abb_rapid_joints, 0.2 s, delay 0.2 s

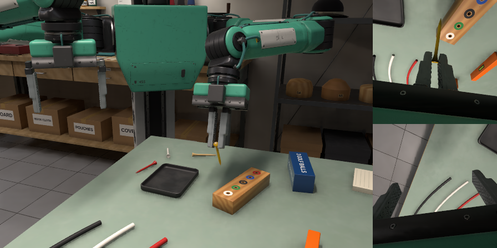R joints 101 46 -89 90 -82 98 -135, 635 -280 213, 0 0 -100, 0 100 0, 110. L joints 93 21 -93 88 77 -69 33, 694 2 127, 35 -20 -91, 59 80 5, 10. Torso joints 552. Camera 1283 -220 377, -92 25 -32, 26 97 0
T_ROB_R: MoveAbsJ [100.9,46.0,-89.3,90.4,-82.5,98.4,-135.0], vmax, fine, tool0;
T_ROB_R: g_MoveTo 110.0;
T_ROB_L: MoveAbsJ [92.9,21.2,-92.8,87.8,77.4,-69.2,32.5], vmax, fine, tool0;
T_ROB_L: g_MoveTo 10.3;
Set_torso [551.7];

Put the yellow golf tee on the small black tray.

T_ROB_R: MoveAbsJ [100.6,46.1,-89.4,90.6,-82.6,98.0,-134.9], vmax, fine, tool0;
T_ROB_L: MoveAbsJ [93.7,9.9,-94.3,76.1,88.3,-82.0,26.2], vmax, fine, tool0;
T_ROB_L: g_MoveTo 0.0;
Set_torso [555.3];
